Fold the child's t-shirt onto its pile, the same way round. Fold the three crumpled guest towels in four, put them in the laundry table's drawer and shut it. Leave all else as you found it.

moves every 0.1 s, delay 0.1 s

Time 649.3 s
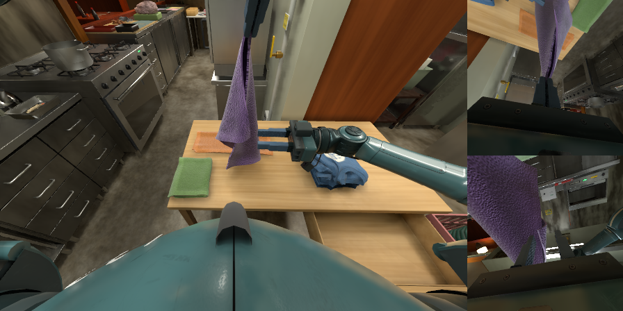C549 R519575325401507510490500400039e626567267 L510522342488583554401496486003e446497296 E500549

R496501502500493500500
R495500502500493500500e491507511
R494500501500493500500e490510510
R493500501500493500500e489509511
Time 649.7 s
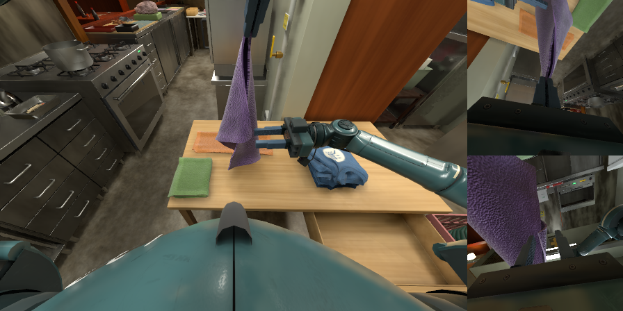C549 R516575326400507499501500400039e622570271 L510522342488583554401496486003e446497296 E500549

R492500500500493500500e488508512
R489500500500494500500e487510511
R486501499500495500500e486512510
R486501499500496500500e487511509
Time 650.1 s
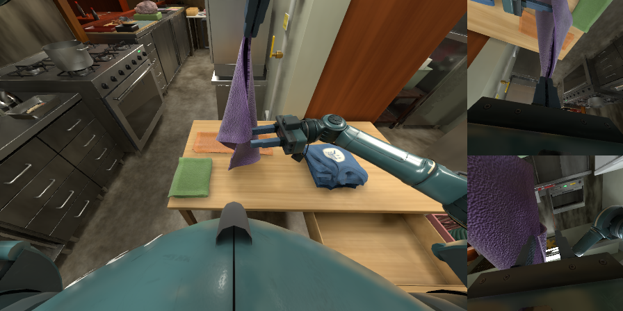C549 R512575326401507489511500401039e616575276 L510522342488583554401496486003e446497296 E500549

R487501499500497500500e489508508
R492500500e493505505
hold
hold
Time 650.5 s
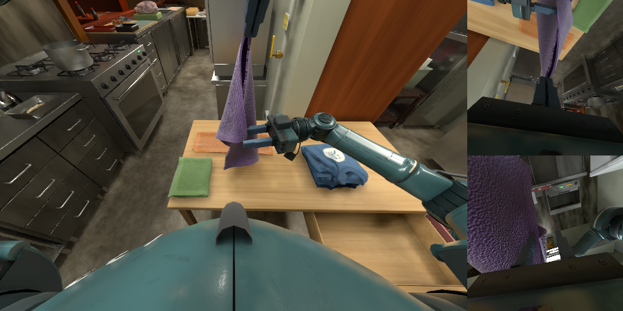C549 R508575326401507486514500401039e613577278 L510522342488583554401496486003e446497296 E500549

R500500500500500500493
R500500500
hold
hold
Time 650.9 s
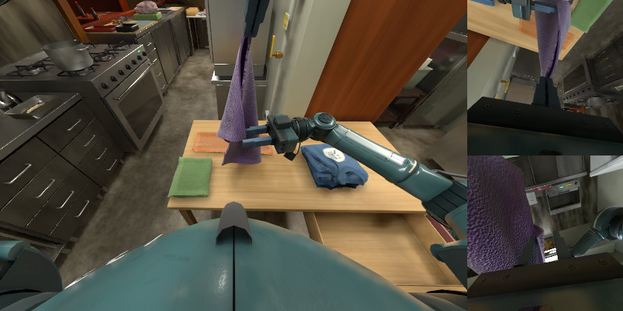C549 R508575326401507486514500401032e613577278 L510522342488583554401496486003e446497296 E500549

R500500500500500500492
hold
R500500500500500500492
hold
